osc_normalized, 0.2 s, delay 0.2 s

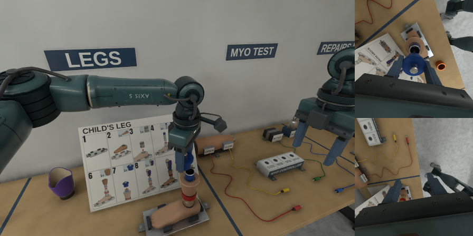R 499 -251 307, -1 0 -100, -84 -54 1, 64. L 481 65 237, 0 2 -100, -96 26 1, 50. Base. Camera 119 17 571, 87 17 -47, 19 -98 0

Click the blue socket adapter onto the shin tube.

[0.000, 0.000, 0.000, 0.000, 0.000, 0.000, -0.17, -0.004, -0.025, -0.033, -0.009, -0.015, 0.000, 0.27, 0.000, 0.000, 0.000]
